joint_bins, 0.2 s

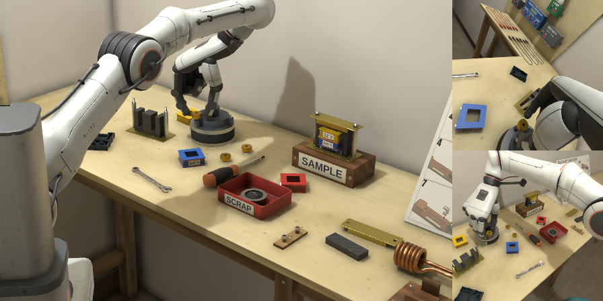R joints 40 53 41 -6 121 -151, 641 -338 89, 3 -1 -100, 34 94 0, 17, tips 21 39 177, 21 94 178, 9 61 104, -14 57 94, -31 56 83. Torso joints 371. Base. Camera -1066 -263 799, 90 -8 -43, -8 -100 1

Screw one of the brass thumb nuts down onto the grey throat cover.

127 136 115 118 144 116 33 128 128 128 128 128 128 128 128 128 128 128 128 128 128 128 128 128 128 128
